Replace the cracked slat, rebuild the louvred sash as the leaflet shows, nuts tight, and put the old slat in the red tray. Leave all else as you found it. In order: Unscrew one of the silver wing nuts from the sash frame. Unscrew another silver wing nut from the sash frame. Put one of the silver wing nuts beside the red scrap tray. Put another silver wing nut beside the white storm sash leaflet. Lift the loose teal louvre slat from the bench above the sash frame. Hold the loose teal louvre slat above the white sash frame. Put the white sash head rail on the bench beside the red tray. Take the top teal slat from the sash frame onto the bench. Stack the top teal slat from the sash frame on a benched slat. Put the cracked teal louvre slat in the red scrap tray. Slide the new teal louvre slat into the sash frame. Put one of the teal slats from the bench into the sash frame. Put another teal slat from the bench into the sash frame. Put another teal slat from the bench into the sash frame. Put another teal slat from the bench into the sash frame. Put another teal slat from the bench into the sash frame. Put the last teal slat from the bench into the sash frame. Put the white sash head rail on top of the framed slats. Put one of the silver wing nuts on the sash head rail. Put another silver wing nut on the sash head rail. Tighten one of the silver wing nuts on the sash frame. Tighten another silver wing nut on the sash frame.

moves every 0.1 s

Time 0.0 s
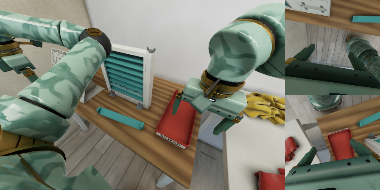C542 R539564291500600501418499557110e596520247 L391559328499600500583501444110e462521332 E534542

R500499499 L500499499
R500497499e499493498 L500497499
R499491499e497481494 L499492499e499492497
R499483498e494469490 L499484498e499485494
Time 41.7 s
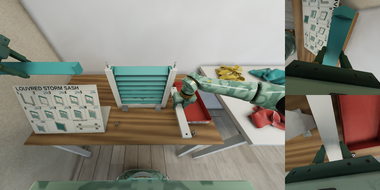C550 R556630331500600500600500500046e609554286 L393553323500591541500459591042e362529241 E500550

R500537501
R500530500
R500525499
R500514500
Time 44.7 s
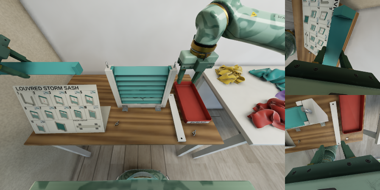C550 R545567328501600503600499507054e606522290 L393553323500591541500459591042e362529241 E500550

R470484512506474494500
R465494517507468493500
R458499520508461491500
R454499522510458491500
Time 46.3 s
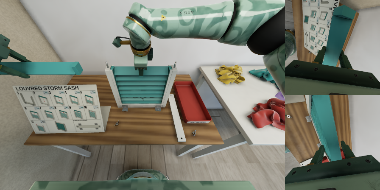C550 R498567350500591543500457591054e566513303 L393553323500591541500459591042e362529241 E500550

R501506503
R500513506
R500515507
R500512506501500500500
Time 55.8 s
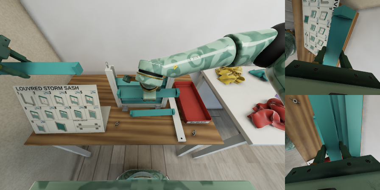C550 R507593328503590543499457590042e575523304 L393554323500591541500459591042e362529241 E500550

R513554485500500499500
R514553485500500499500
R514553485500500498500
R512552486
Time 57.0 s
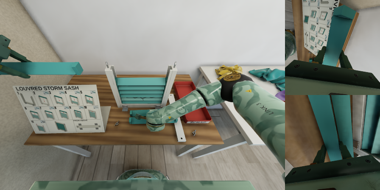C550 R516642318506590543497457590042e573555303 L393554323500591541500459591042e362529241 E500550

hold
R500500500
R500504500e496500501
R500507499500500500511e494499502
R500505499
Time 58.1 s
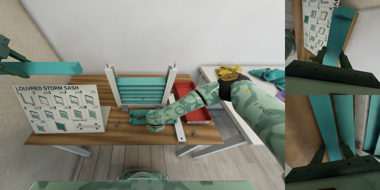C550 R516644318506590543497457590053e572554304 L393553323500591541500459591042e362529241 E500550

R498472489
R493459494
R489451503500500501500
R486448512
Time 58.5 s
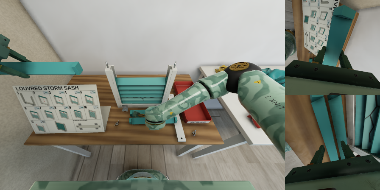C550 R513629317505590543498457590053e572544305 L393553323500591541500459591042e362529241 E500550

R484448519500500501500
R483449521500500501500
R483448521500500501500
R483448521500500502500
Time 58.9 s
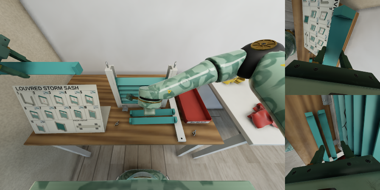C550 R506607325503590543498457590053e571530306 L393553323500591541500459591042e362529241 E500550

R483449522
R484451524
R485454527500500501500
R488465536500500502500
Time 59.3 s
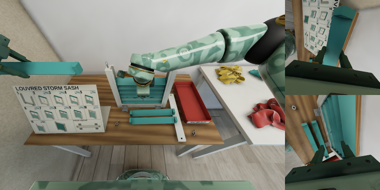C550 R499586335502590543499457590053e568519304 L393553323500591541500459591042e362529241 E500550

R493480542
R497499535
R499512521501500501500
R501513509
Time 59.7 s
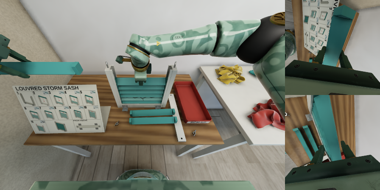C550 R497583349500591542500458591053e565520305 L393553323500591541500459591042e362529241 E500550

hold
hold
hold
hold
hold
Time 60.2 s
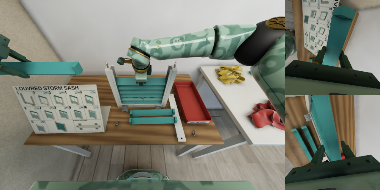C550 R498585350500590543500457590053e565521305 L393553323500591541500459591042e362529241 E500550

R500506502
R500512505
R500515507
R500513506
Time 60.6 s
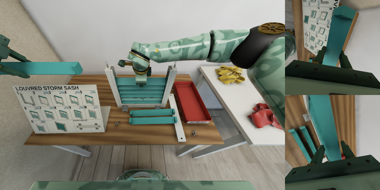C550 R498589352500590543500457590053e564524305 L393553323500591541500459591042e362529241 E500550

R500508503
hold
hold
R500499500500500500460
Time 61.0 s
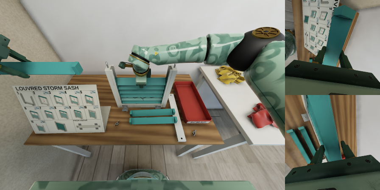C550 R498591353500590543500457590053e564526306 L393553323500591541500459591042e362529241 E500550

R500499500500500500460
R500499499500500500460
R500499499500500500490
R500497499500500500490
R500486500500500500490
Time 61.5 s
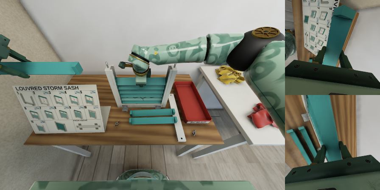C550 R498591353500590543500457590042e564525306 L393553323500591541500459591042e362529241 E500550

R500473500
R500459499
R501449499
R501444499
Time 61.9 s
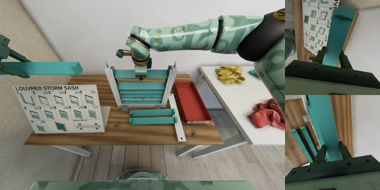C550 R498576353500590543500457590042e565516304 L393553323500591541500459591042e362529241 E500550

R500446497
R500454487
R500465475
R503488463
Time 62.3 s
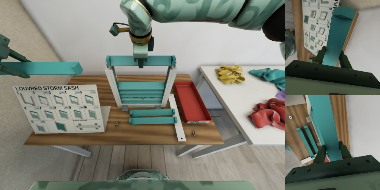C550 R498556348500590543500457590042e566505299 L393553323500591541500459591042e362529241 E500550

R505511457
R508531462500500499500
R511542470e510520507
R512548475499500499500
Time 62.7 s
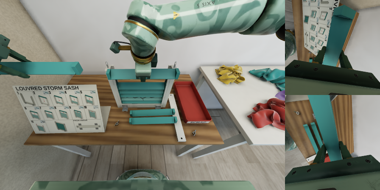C550 R500567332501590544500456590042e571507300 L393553323500591541500459591042e362529241 E500550

R512548477499500499500
R512548477500500498500
R512548477
R512548477500500499500
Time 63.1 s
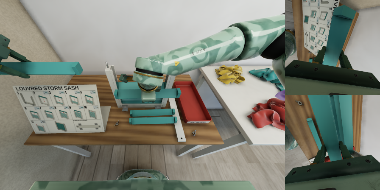C550 R505588323503590543499457590042e573517303 L393553323500591541500459591042e362529241 E500550

R512547477
R512547477500500499500
R512547477
R512547477500500499500
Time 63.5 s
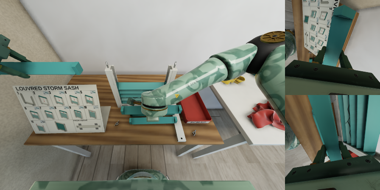C550 R510608314504590543499457590042e572529305 L393553323500591541500459591042e362529241 E500550

R511546478500500498500
R510545480
R509542483
R506538489e492522500
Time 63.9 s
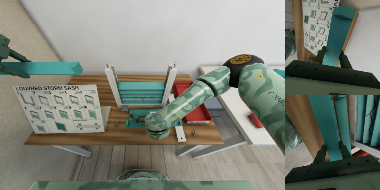C550 R515628306506590544498456590042e569542306 L393553323500591541500459591042e362529241 E500550

R503533494e485512500
R501528497e482506501
R501523499e484505500
R501513499e491503500
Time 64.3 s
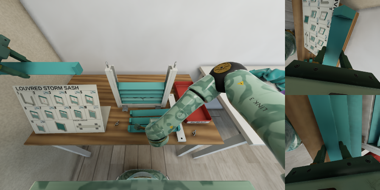C550 R516641304506590544498456590042e562546306 L393553323500591541500459591042e362529241 E500550

R500504500
R500500499
hold
hold
R501504499
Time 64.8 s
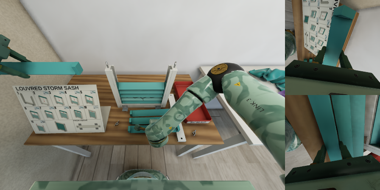C550 R516642304506590544498457590042e561547306 L393553323500591541500459591042e362529241 E500550

R501508499500500500511e495502500
R501506500
hold
hold
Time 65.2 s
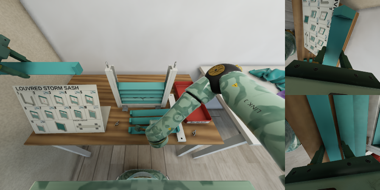C550 R516645304506590543498457590053e560547306 L393553323500591541500459591042e362529241 E500550

R500500499
hold
hold
hold
R499487494
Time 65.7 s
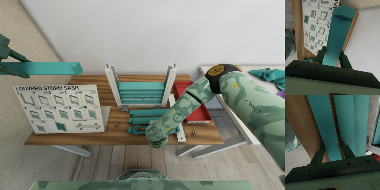C550 R516644304506590543498457590053e560547306 L393553323500591541500459591042e362529241 E500550

R497473490
R493461498
R489455512500500501500
R486453525
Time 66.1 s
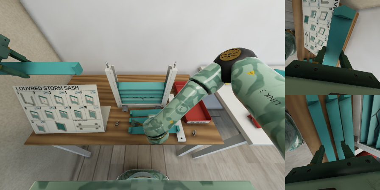C550 R513630304505590544498456590053e561536307 L393553323500591541500459591042e362529241 E500550

R484455532500500501500
R483457535500500501500
R483457536500500501500
R484457535500500501500
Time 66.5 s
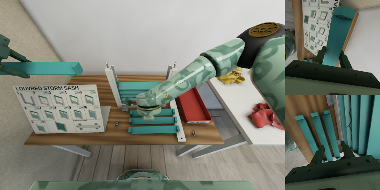C550 R505609320503590543499457590053e564523305 L393553323500591541500459591042e362529241 E500550

R484457535500500502500
R484458537500500502500
R485462540
R488472545500500501500
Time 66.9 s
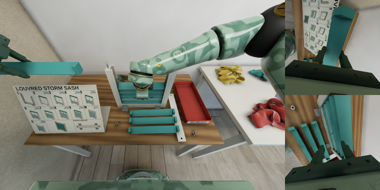C550 R499592337501590543500457590053e564515304 L393553323500591541500459591042e362529241 E500550

R493485546500500502500
R498502536
R500514521
R500512509
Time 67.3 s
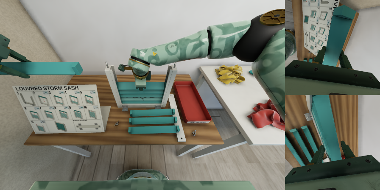C550 R497593350500591542500458591053e562518304 L393553323500591541500459591042e362529241 E500550

R500505502
hold
hold
hold
hold
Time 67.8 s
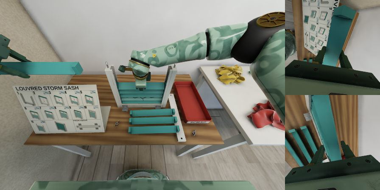C550 R497594350500590543500457590053e562519305 L393553323500591541500459591042e362529241 E500550

R500506502
R500512505
R500515507
R501513506
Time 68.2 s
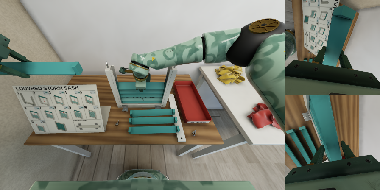C550 R497598352500590543500457590053e561522305 L393553323500591541500459591042e362529241 E500550

R501508503
hold
hold
R500499499500500500460
R500499500500500500460
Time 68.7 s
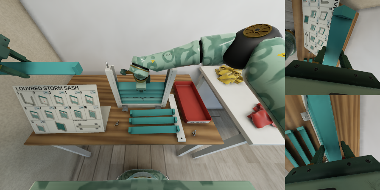C550 R498600353500590543500457590053e560524306 L393553323500591541500459591042e362529241 E500550

R500500500500500500460
hold
hold
R500499499
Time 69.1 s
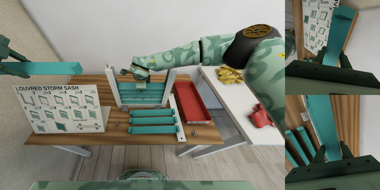C550 R498600353500590543500457590043e560524306 L393553323500591541500459591042e362529241 E500550

R500499499500500500490
R500499499500500500490
R500497500501500500490
R500485500
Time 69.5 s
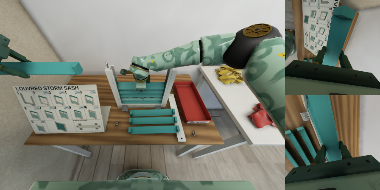C550 R497600353500590543500457590042e560524306 L393553323500591541500459591042e362529241 E500550

R501471499
R501458499
R500448499
R500444499
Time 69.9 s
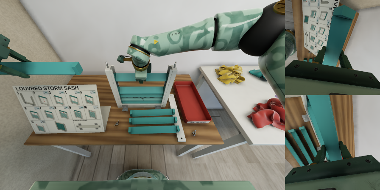C550 R498581353500590544500456590042e562514303 L393553323500591541500459591042e362529241 E500550

R500444499
R500443499
R500446496
R500461479
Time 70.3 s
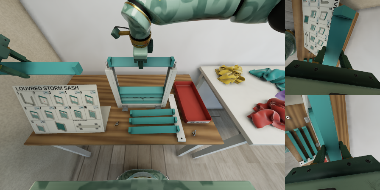C550 R497560352500590543500457590042e563502298 L393553323500591541500459591042e362529241 E500550

R502481463
R506509462
R511533471499500499500
R514548483
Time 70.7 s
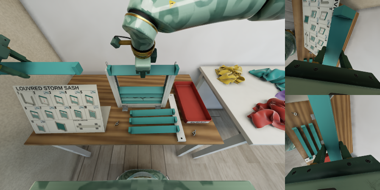C550 R500565338500590543500457590042e568499297 L393553323500591541500459591042e362529241 E500550

R514552491499500498500
R514553494
R514553494500500498500
R515552494
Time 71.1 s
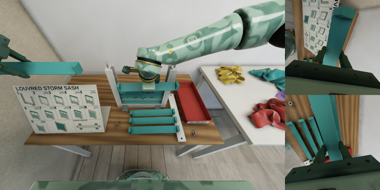C550 R506588335503590543499457590042e570509301 L393553323500591541500459591042e362529241 E500550

R515553494500500499500
R515552495500500499500
R514552495
R513550495501500499500
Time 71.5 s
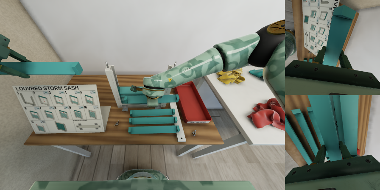C550 R512611333504590543498457590042e571522304 L393553323500591541500459591042e362529241 E500550

R511547496501500498500
R507540497
R504535498
R502529499
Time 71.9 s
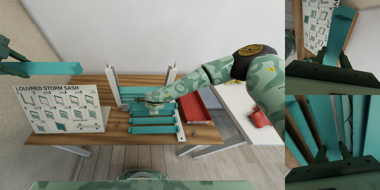C550 R515628333506590543498457590042e570534306 L393553323500591541500459591042e362529241 E500550

R501525499
R500514499
hold
R500499499
hold
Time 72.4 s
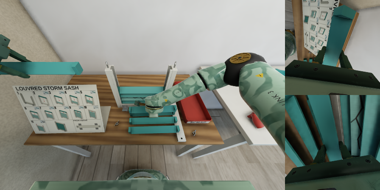C550 R515633333506590543498457590042e569539306 L393553323500591541500459591042e362529241 E500550

R500500500
R500504500499500500500
R501508499498500500511
R501506499498500500500
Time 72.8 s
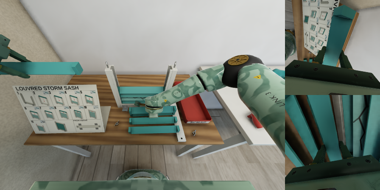C550 R515635333506591542498458591054e568541306 L393553323500591541500459591042e362529241 E500550

hold
hold
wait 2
R499488494
R497475490
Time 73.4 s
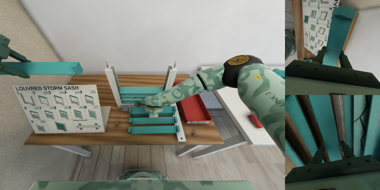C550 R515634332506591541497459591053e569540306 L393553323500591541500459591042e362529241 E500550

R491462492500500501500
R484455498
R478453506501500501500
R474454512501500502500
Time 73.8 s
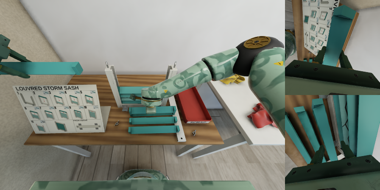C550 R509616331505591542498458591053e567528306 L393553323500591541500459591042e362529241 E500550

R473456517
R475460522500500502500
R481472532501500503500
R489486539501500503500
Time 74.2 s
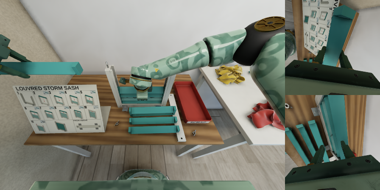C550 R499600341502591542500458591053e563521305 L393553323500591541500459591042e362529241 E500550

R496503531
R499513518
R500511507
R501504502
